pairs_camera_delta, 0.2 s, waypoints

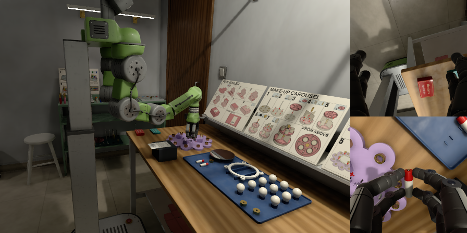R 101 119 1304, -4 97 24, -37 21 -90, 9, tips 18 -12 146, 18 13 146, -18 13 146, -18 -12 146. L -352 -63 1738, -4 97 25, 99 1 12, 126, tips 18 74 147, 18 -74 147, -18 -74 147, -18 74 147. Base. Camera 539, 4 -97 -25

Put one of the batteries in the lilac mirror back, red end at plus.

R: position x=-9 y=-14 z=+50 rotation rx=-0.3 ry=+15.3 rz=+3.6 grip=-9 thumb thumb_x=+0 thumb_y=+9 thumb_z=-4 index index_x=+0 index_y=-13 index_z=-5 middle middle_x=+0 middle_y=-13 middle_z=-5 ring ring_x=+0 ring_y=+13 ring_z=-5 | L: position x=+0 y=+0 z=+0 rotation rx=+0.0 ry=+0.0 rz=-0.1 | base forward=+0 left=+0 turn_left=+0.0
